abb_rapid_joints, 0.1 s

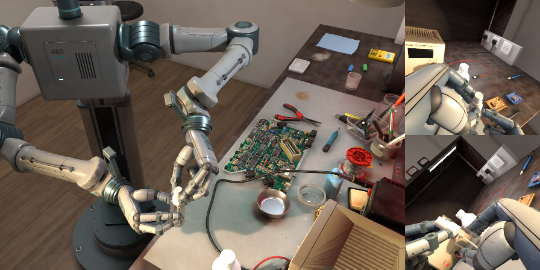R joints 54 2 111 74 -20 19 -30, 604 284 107, 8 100 -1, 100 -8 -1, 23, tips 15 28 122, 23 66 123, 7 67 122, -8 28 64, -17 30 56. L joints 153 87 30 121 42 46 -80, 595 293 152, 54 -59 -61, -75 -66 -2, 13, tips 12 -38 119, 23 -65 123, 7 -66 123, -8 -28 66, -17 -31 57. Torso joints 732. Camera 1054 307 694, -76 6 -65, 7 100 0
T_ROB_R: MoveAbsJ [54.5,1.8,111.3,74.4,-20.4,19.4,-29.7], vmax, fine, tool0;
T_ROB_R: g_MoveTo 23.4;
T_ROB_R: Set_thumb [14.6,28.2,121.9];
T_ROB_R: Set_index [23.4,66.0,123.3];
T_ROB_R: Set_middle [6.9,67.2,122.2];
T_ROB_R: Set_ring [-7.9,28.4,64.4];
T_ROB_R: Set_little [-16.9,30.4,56.4];
T_ROB_L: MoveAbsJ [152.9,87.2,29.7,120.6,41.6,45.7,-80.5], vmax, fine, tool0;
T_ROB_L: g_MoveTo 12.6;
T_ROB_L: Set_thumb [12.3,-37.9,119.5];
T_ROB_L: Set_index [22.7,-64.7,123.0];
T_ROB_L: Set_middle [6.7,-66.4,122.6];
T_ROB_L: Set_ring [-7.8,-28.3,65.6];
T_ROB_L: Set_little [-16.7,-30.8,56.9];
Set_torso [732.4];

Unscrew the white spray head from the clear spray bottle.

T_ROB_R: MoveAbsJ [53.7,1.5,111.9,75.0,-21.1,20.7,-30.8], vmax, fine, tool0;
T_ROB_R: g_MoveTo 8.5;
T_ROB_R: Set_thumb [22.5,66.8,101.5];
T_ROB_R: Set_index [20.1,40.1,115.4];
T_ROB_R: Set_middle [5.4,50.3,115.5];
T_ROB_R: Set_ring [-8.6,28.5,63.5];
T_ROB_R: Set_little [-16.0,30.6,56.9];
T_ROB_L: MoveAbsJ [152.7,87.0,29.7,121.1,39.3,46.5,-78.2], vmax, fine, tool0;
T_ROB_L: g_MoveTo 0.1;
T_ROB_L: Set_thumb [20.6,-67.5,103.3];
T_ROB_L: Set_index [20.2,-41.6,115.4];
T_ROB_L: Set_middle [5.3,-46.5,113.6];
T_ROB_L: Set_ring [-7.9,-28.2,63.7];
T_ROB_L: Set_little [-16.2,-30.9,57.4];
